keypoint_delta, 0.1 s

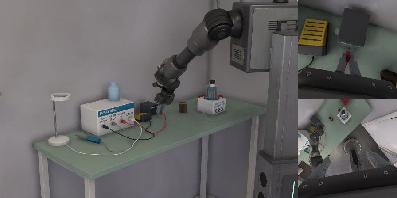R 404 128 2156, 0 100 0, 98 0 22, 110. L 61 722 2283, -29 90 31, 72 0 69, 13. Camera 758, 0 27 96, 100 0 0

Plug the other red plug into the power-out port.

R500500500 L493500504491501492509501509
